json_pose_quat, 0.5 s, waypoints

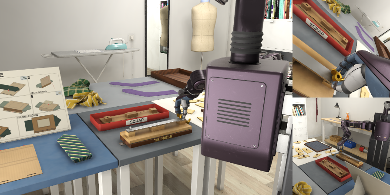R 368 -418 71, 0 0 -100, 82 -57 0, 24, tips 13 21 105, 20 57 105, 5 58 106, -8 34 55, -18 33 49. Base. Camera -64 623 485, 49 -83 -29, -86 -51 0
{"arm": {"position": [0.368, -0.418, 0.071], "rotation": [0.001, -0.886, -0.464, -0.001], "gripper": 0.024, "thumb": [0.013, 0.021, 0.105], "index": [0.020, 0.057, 0.105], "middle": [0.005, 0.058, 0.106], "ring": [-0.008, 0.034, 0.055], "little": [-0.018, 0.033, 0.049]}, "base": [0.000, 0.000, 0.000]}

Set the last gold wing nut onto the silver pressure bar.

{"arm": {"position": [0.364, -0.472, 0.098], "rotation": [0.002, -0.836, -0.548, -0.001], "gripper": 0.033, "thumb": [0.013, 0.017, 0.105], "index": [0.020, 0.062, 0.105], "middle": [0.005, 0.062, 0.106], "little": [-0.017, 0.032, 0.050]}}
